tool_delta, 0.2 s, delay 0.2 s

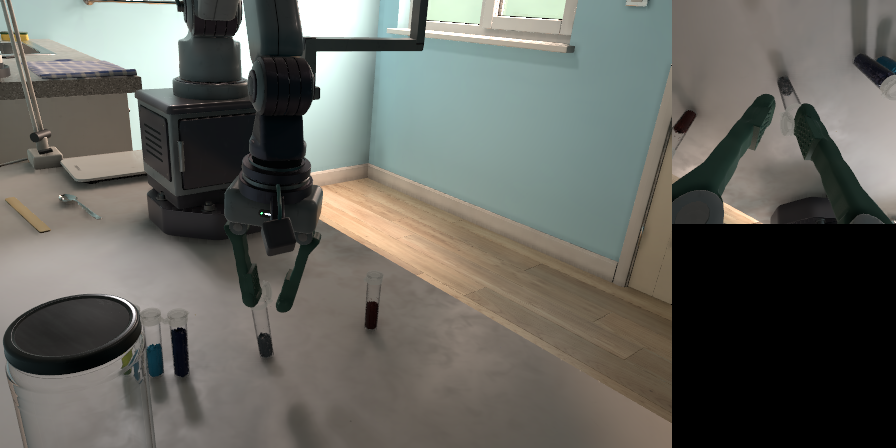R -58 287 502, -6 99 10, -99 -7 12, 18. Camera 371, 2 38 92, 100 -4 0

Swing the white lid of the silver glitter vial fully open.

R499501502510499499500
